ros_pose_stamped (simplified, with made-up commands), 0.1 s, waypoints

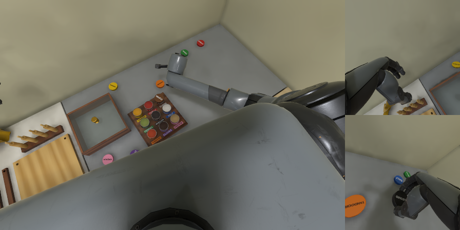R 573 -249 77, 1 -2 -100, 84 -55 2, 44, tips 16 16 124, 26 76 124, 6 76 124, -13 41 58. L 514 383 369, 1 -1 -100, -98 -19 -1, 53, tips 17 -12 124, 27 -81 125, 6 -81 125, -13 -41 66. Base. Head -23 69. Camera 102 -22 749, 33 -14 -93, -39 -92 0
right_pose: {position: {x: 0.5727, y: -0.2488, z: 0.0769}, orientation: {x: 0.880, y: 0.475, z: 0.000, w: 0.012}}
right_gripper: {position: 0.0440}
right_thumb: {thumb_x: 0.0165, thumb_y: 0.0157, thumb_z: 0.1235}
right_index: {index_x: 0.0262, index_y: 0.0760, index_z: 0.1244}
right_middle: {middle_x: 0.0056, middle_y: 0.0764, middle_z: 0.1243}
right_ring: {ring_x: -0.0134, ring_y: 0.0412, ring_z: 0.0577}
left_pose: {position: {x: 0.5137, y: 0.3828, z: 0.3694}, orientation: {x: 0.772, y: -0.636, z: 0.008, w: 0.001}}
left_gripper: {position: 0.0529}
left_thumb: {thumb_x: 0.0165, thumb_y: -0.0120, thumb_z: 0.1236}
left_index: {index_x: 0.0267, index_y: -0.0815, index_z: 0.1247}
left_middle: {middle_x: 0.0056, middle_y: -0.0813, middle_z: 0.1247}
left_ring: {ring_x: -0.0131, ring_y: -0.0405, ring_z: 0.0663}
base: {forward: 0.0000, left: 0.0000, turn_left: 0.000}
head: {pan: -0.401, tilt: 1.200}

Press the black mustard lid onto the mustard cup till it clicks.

right_pose: {position: {x: 0.5521, y: -0.2303, z: 0.1161}, orientation: {x: 0.885, y: 0.466, z: -0.001, w: 0.012}}
right_gripper: {position: 0.0300}
right_thumb: {thumb_x: 0.0174, thumb_y: 0.0291, thumb_z: 0.1222}
right_index: {index_x: 0.0262, index_y: 0.0703, index_z: 0.1242}
right_middle: {middle_x: 0.0056, middle_y: 0.0697, middle_z: 0.1230}
right_ring: {ring_x: -0.0132, ring_y: 0.0414, ring_z: 0.0572}
left_pose: {position: {x: 0.5130, y: 0.3831, z: 0.3691}, orientation: {x: 0.772, y: -0.636, z: 0.008, w: 0.001}}
left_gripper: {position: 0.0527}
left_thumb: {thumb_x: 0.0165, thumb_y: -0.0123, thumb_z: 0.1236}
left_index: {index_x: 0.0272, index_y: -0.0811, index_z: 0.1247}
left_middle: {middle_x: 0.0056, middle_y: -0.0805, middle_z: 0.1246}
left_ring: {ring_x: -0.0133, ring_y: -0.0405, ring_z: 0.0664}
head: {pan: -0.403, tilt: 1.197}
